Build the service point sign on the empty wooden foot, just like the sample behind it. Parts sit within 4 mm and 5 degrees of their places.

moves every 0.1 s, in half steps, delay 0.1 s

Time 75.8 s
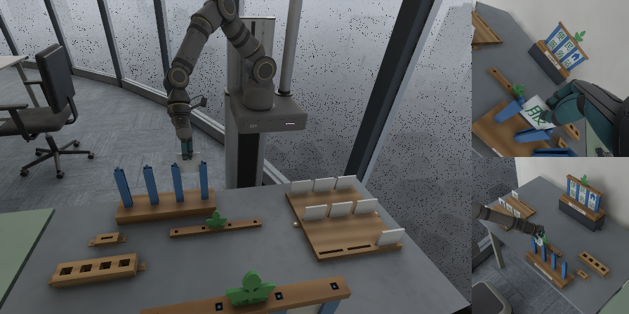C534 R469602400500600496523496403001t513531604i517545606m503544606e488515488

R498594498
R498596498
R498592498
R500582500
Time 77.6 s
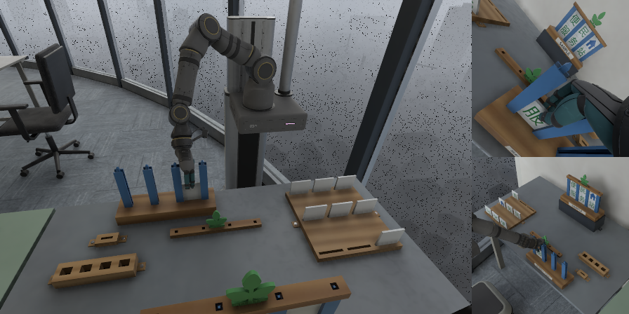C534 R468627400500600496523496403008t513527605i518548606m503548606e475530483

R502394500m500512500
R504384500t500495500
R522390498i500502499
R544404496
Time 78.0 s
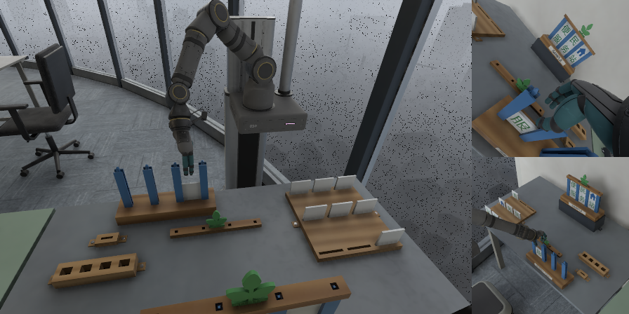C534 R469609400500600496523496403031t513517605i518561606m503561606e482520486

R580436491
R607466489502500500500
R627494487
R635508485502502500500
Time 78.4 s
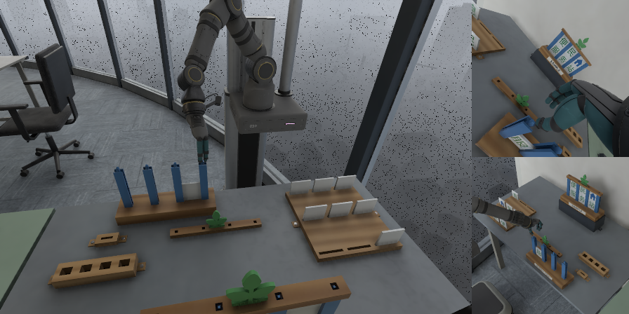C534 R483599399500600496522497403031t513517605i518561605m503561606e493511488

R635518487
R635522487
R635526487
R633528487500502500500
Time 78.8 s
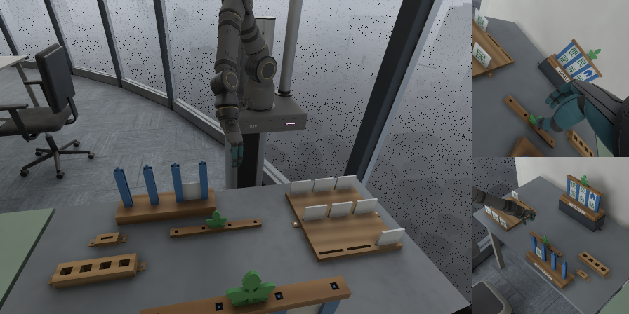C534 R506601397500600497521497402031t513517605i518561605m503561606e502507485

R633530487
R633530487
R633532487502500502500
R633534487
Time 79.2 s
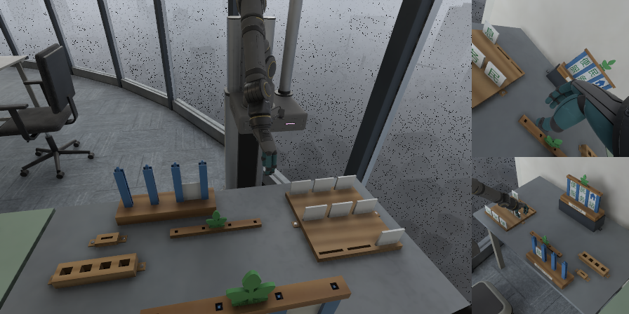C534 R529607395500600497520497402031t513517605i518561605m503561606e513506478

R635536487502500502500
R635536487
R633538487
R633540487500500500500
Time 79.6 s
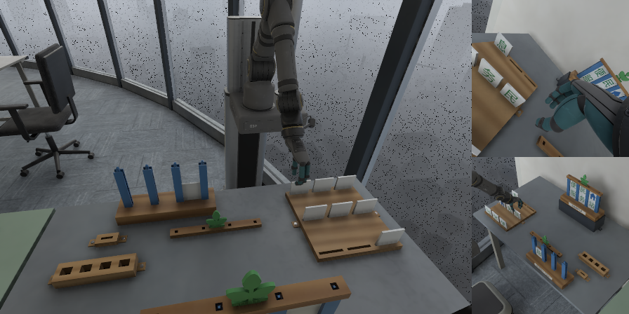C534 R552613393499600499520499402031t513517605i518561605m503561606e531509472

R632542489500502500500
R630544489
R622548490
R608550491
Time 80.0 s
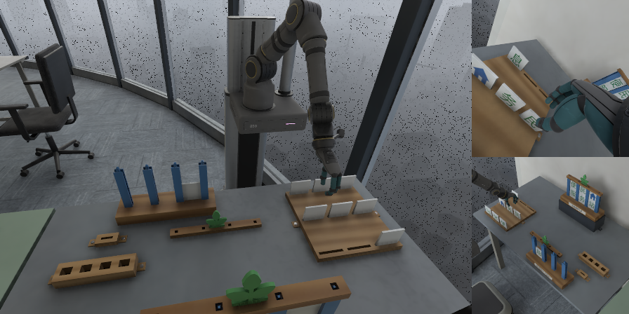C534 R575621391499600499519499402031t513517605i518561605m503561606e553517470

R576546494
R544536496
R516524499500500500500
R504514500
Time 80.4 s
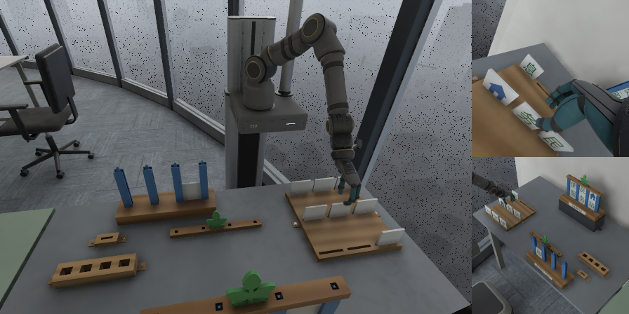C534 R587628390498600499519499402031t513517605i518561605m503561606e567527471

hold
hold
hold
hold
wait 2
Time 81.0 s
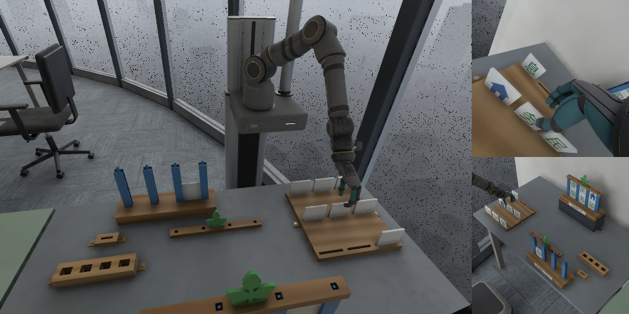C534 R588630390498600499519499402031t513517605i518561605m503561606e568528470

R496500500
hold
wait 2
R498506500t500505499i500498500m500496499
R498514500t500507499i500496500m500494499
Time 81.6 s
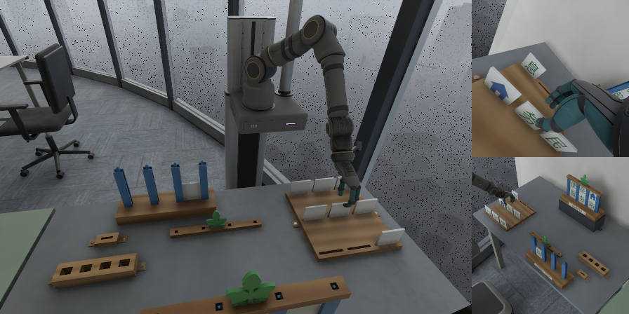C534 R588630390498600499519499402031t513517605i518561605m503561606e567528470

R496526500t500506500
R496534498t500504500i500496500m500495500
R496532498t500503500i500496500m500496500
R496524498t500504500i500496500m500496500
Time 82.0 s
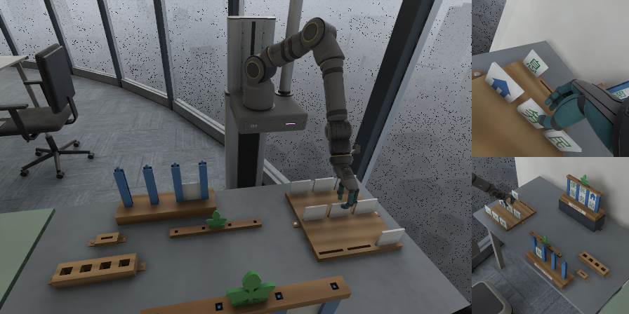C534 R587633390498600499519499402020t513523604i518557605m503555605e567530468

R498512500i500496500m500495500
Rt500504500i500496500m500495500
R500500500t500504500i500496500m500495500
Rt500504500i500496500m500495500
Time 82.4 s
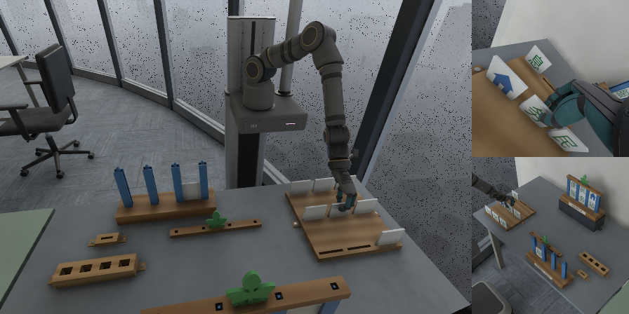C534 R587637390498600499519499402011t513527604i518552605m503550605e566531466

Rt500504500i500496500m500495500
Rt499504500i500496500m500495500
R498494500t499499500i500495500m501500500
R498486502i500495500
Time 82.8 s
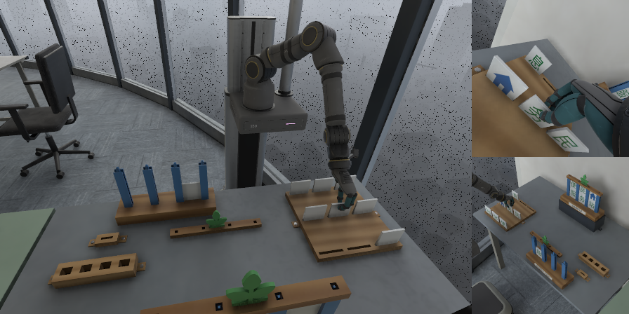C534 R587637390498600499519499402004t513530605i518548605m503546606e566531466

R497468506t500502499m500499499
R491448517t501509498i500499499m500496499
R475428534t501513496i500497498m500495498
R456418550t501515495i499495497m500495498
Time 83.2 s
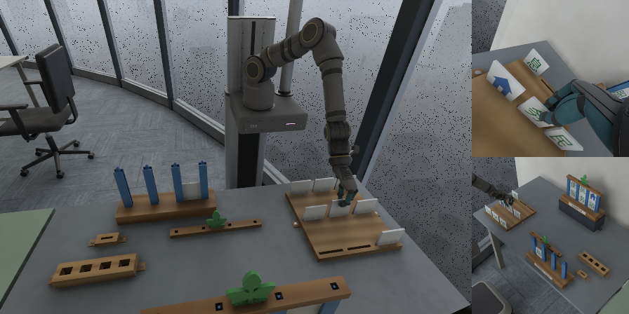C534 R587632391498600499519499402003t513529605i518545606m503545606e566528468

R428414554t501512496i499493497
R408418550m500494497
R389426537
R380432528
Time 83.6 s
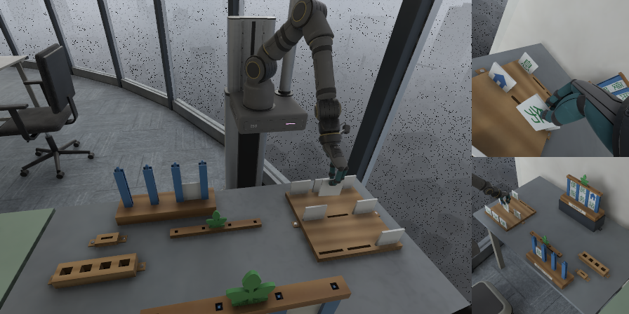C534 R577618399499600499519499402001t513532604i517546605m503545606e556514477

R375438518
R371442513
R368446509
R366450505
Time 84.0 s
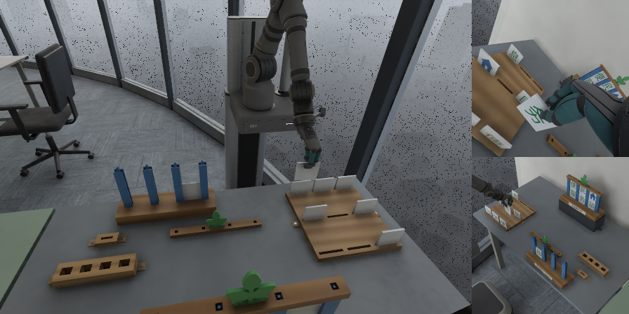C534 R556607403499600499519499402001t513531604i517546605m503544605e538504483

R366452503e447486537
R365454499e464490531
R365458497
R363460495
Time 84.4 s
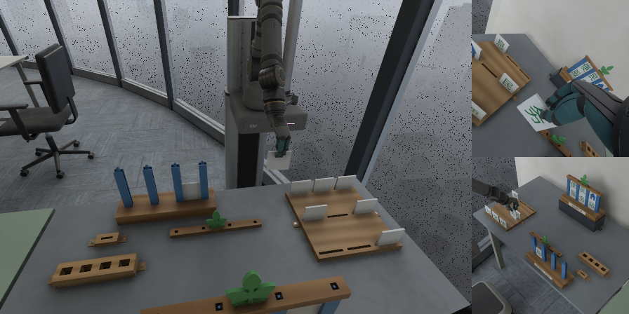C534 R533598404499600499519499402001t513531604i517546605m503544605e527501490

R363464493
R363464493
R363466491
R363468489t500511497
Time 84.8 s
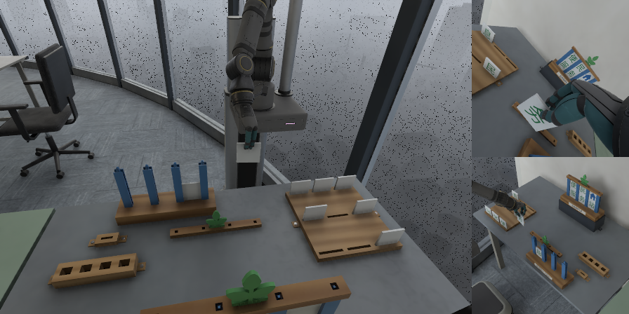C534 R510591403499600499519499402001t513531604i517546605m503544605e523501490

R363470489500502502500
R362474487
R362476487
R362480485
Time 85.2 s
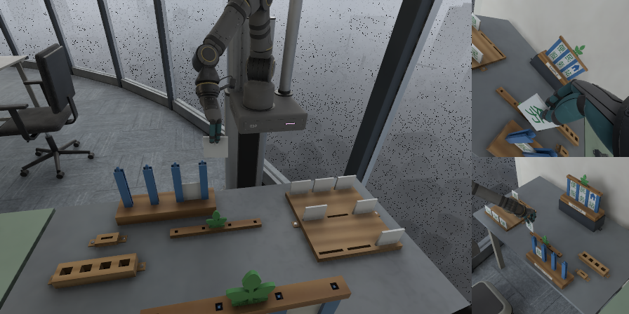C534 R486586401498600499518499402001t513531605i517546605m503544605e517503485

R364488485500500500500
R366496485
R382510486
R403522488t499511496
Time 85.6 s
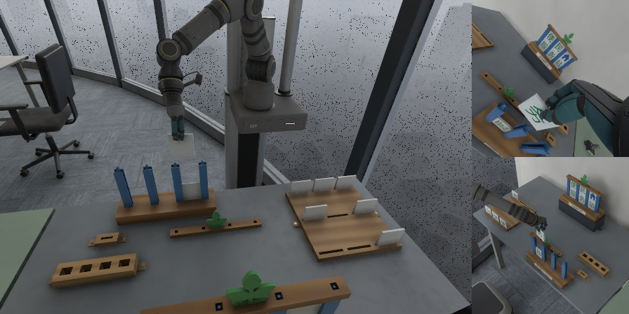C534 R462583399499600500518500402001t513531605i517546605m503544605e508510475

R439526491
R469522495
R492512497
R500506498
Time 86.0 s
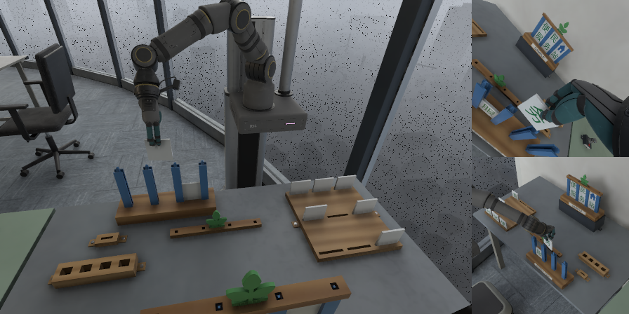C534 R449587397499600500518500402001t513531605i517546605m503544605e500517470

hold
hold
hold
hold
hold
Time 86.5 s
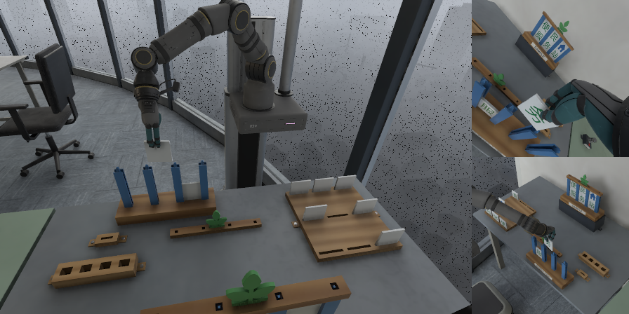C534 R449588397498600499518500402001t513531605i517546605m503544605e499517469

hold
R502500500
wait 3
R502500500500498500500
R500500500500494500500
R498502500500488500500
R496504500498484498500
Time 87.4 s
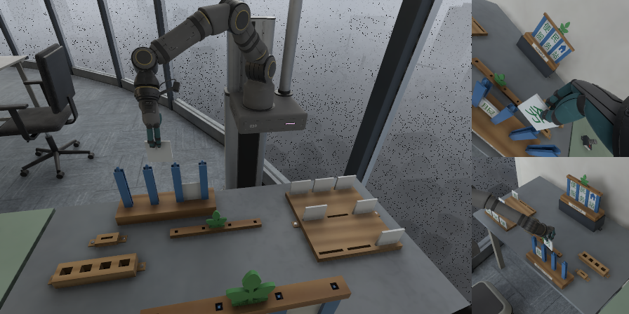C534 R449588397498600499520499402001t513531605i517546605m503544605e499517470

R496508500498482498500
R498512502498486498500
R500518500500490500500
R500524500
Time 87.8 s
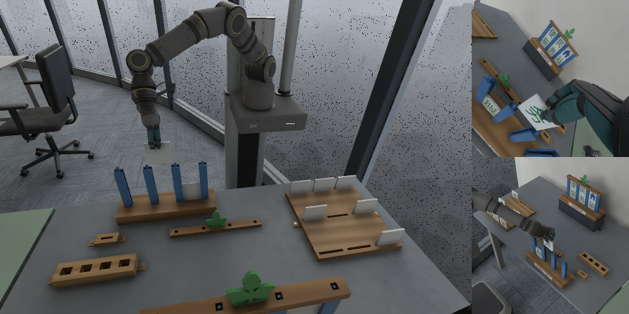C534 R449590397499600498529498404001t513531605i517546605m503544605e497519469

R500526500
R500526500
R500518500
R500510498
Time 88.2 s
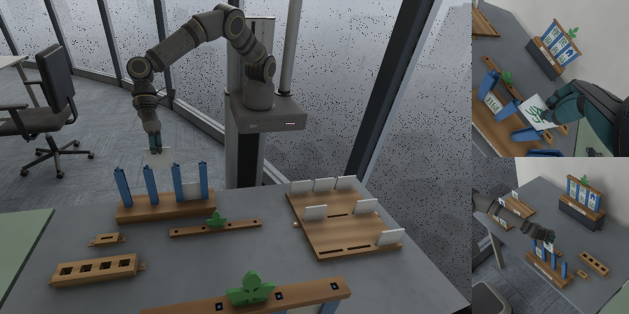C534 R449594397499600498531499405001t513531605i517546605m503544605e495521468

hold
hold
hold
R502506500
R502516500
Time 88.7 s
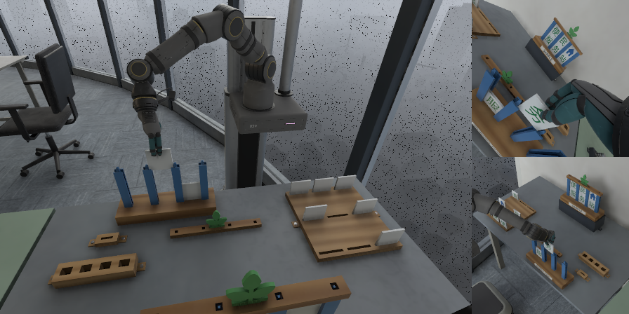C534 R449595397499600498531499405001t513531605i517546605m503544605e495521468

R500534498
R498552498500502500500t498511496
R498572496500506500500
R498586498500510500500
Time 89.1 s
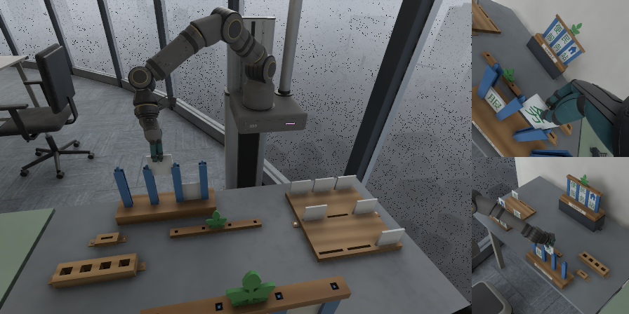C534 R448602397499600498530498405001t512531605i517546605m503544605e494523467

R498594498500510500500e486536479
R500596500500508500500
R500592498
R500582500
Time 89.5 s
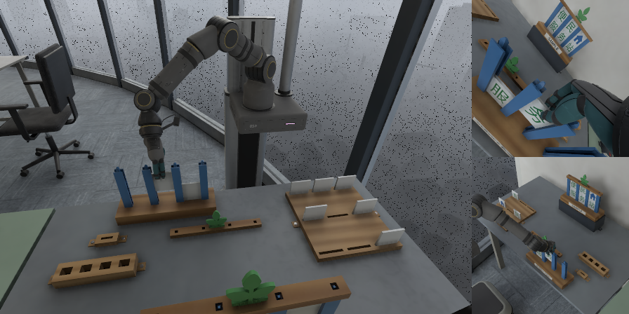C534 R448618396499600498525499403001t512531605i517546605m503544605e491529464

R500564500
R500542500
R500522500
R500508498
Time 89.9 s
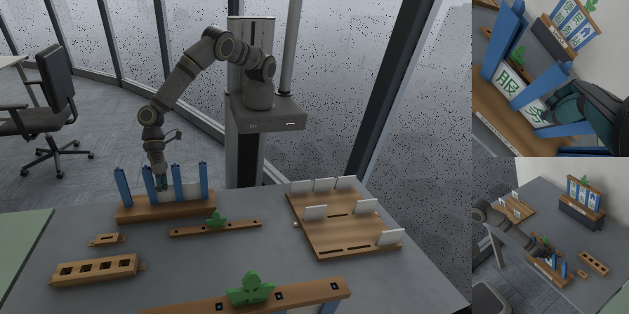C534 R448629396499600498525499403001t512531605i517545605m503544605e488535462

R500504500
hold
hold
hold
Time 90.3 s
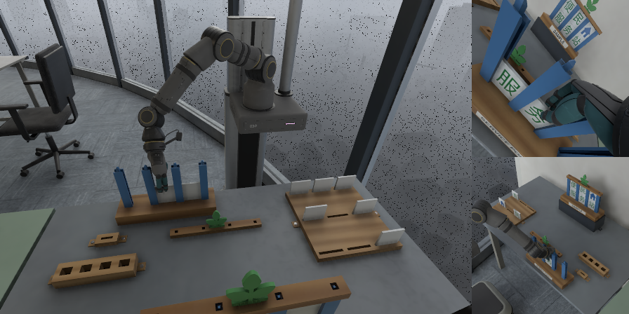C534 R448629396499600498525498403001t512531605i517545605m503544605e488536462

R498500500t500506499i500497499m501497499
Rt500500501i500499500m500499500
R498498500t500499500i500501500m500501500
R500496500t500499499i500502500m500502500
R500490500t500499499i500503500m500503500
R500476498t500498499i500503500m500503500
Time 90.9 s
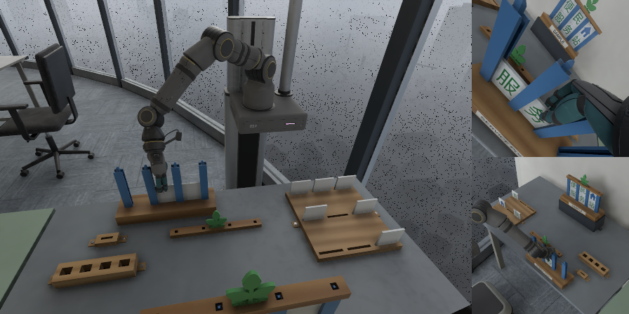C534 R448629397499600498525498403004t512529605i517547605m503546606e488536462

R500448498t500492500i500508500m500510500
R502418498t501488500i500513500m500513500
R502396500t501491500m500512500
R504386498
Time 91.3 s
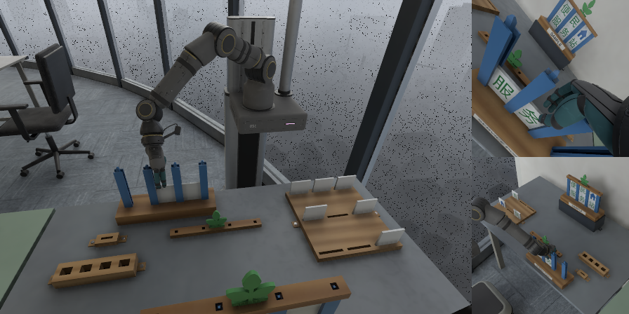C534 R448621396499600498525498403018t512523605i517554605m503554606e490532463

R517396483502500506500
R537416465505500514500m501501500
R570450450508500525500
R598478448511502535500
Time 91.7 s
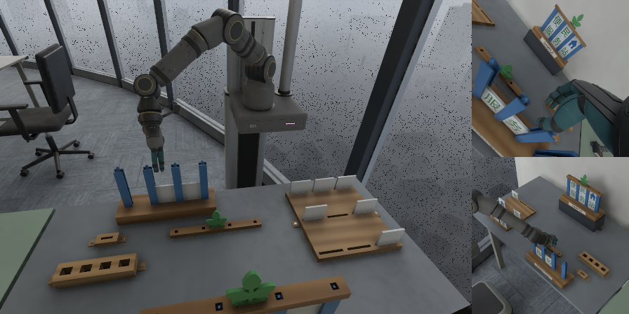C534 R450603394496600499524500403030t513518605i517561605m503561606e496523465

R621498456511502541500
R632508467511502541500
R637512479509500537500
R640516488509500533500
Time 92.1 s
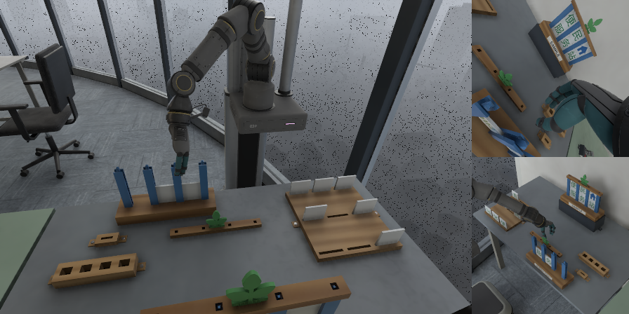C534 R468601387474596506522512403031t513518605i517561605m504561606e513516464

R640518494506500526500e623494502
R641518500506502520500e621502506
R639518505e611508511
R639518509
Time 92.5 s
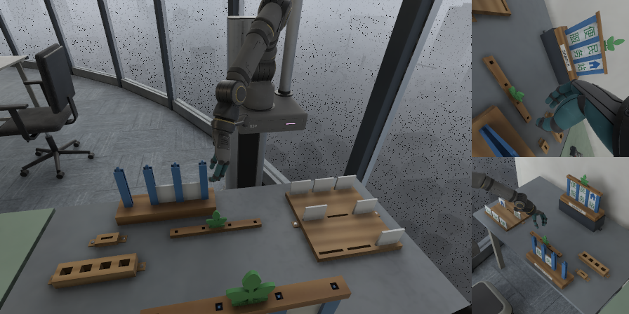C534 R492604386458590510519519404031t513518605i517561605m504561606e533514465

R635520511500500498500
R636520515498500494500
R634522517497502488500
R632522519497502484500
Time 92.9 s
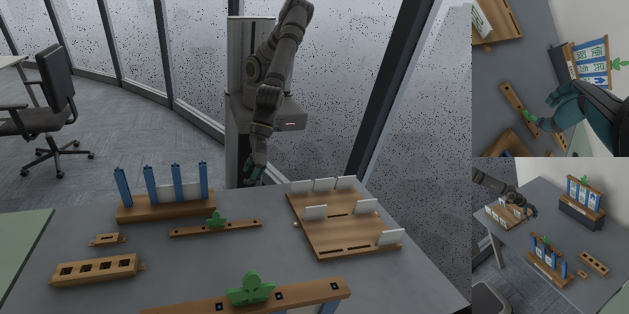C534 R515607388457590510518519404031t513518605i517561605m504561606e548515469

R630522523494502480500
R629522525494500478500
R629522529494500476500
R629522529494500474500
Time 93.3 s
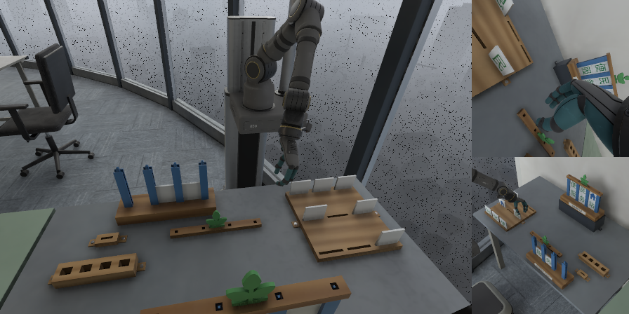C534 R539611391467594507519514403031t513518605i517561605m504561606e556515475

R627524532494502474500
R625524536494502476500
R624526540494502478500
R624526544494500478500
